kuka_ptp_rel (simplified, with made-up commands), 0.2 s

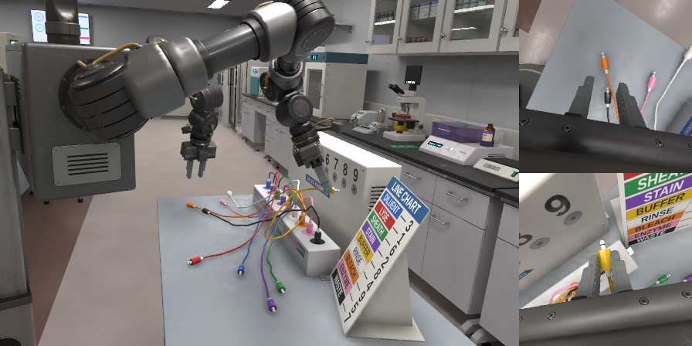R joints 117 10 -131 99 -69 -1 35, 604 -223 226, 34 -33 -88, -68 -73 1, 15. L joints 107 27 -129 107 -74 0 72, 500 325 136, 2 32 -95, 100 -6 0, 32. Torso joints 814. Base. Camera -117 -952 519, 55 79 -25, 83 -56 5

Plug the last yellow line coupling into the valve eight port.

R: PTP_REL {A1 -0.28, A2 0.39, A3 2.10, A4 0.17, A5 1.49, A6 -2.22, A7 -7.31}
R: GRIP(0.4)
L: PTP_REL {A1 0.02, A2 -0.06, A3 0.02, A4 0.00, A5 -0.03, A6 0.04, A7 0.04}
